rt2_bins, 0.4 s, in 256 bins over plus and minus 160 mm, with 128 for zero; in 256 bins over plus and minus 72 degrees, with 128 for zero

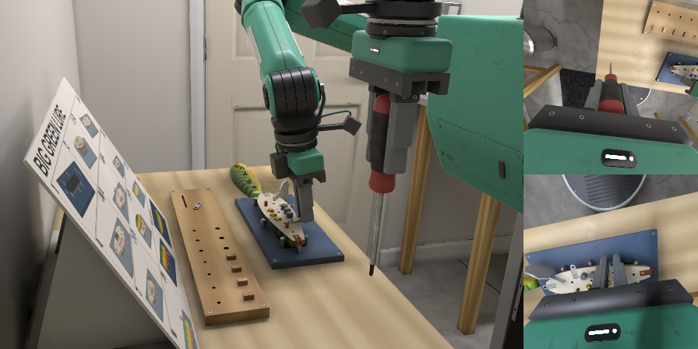R 454 -17 33, -17 0 -99, 1 100 0, 9. L 486 277 230, -1 0 -100, 0 -100 0, 29. Base. Camera 747 725 387, -26 -90 -34, -96 27 3

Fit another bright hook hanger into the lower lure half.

0 127 128 126 128 125 128 241 128 128 128 128 128 128 212 128 128 128
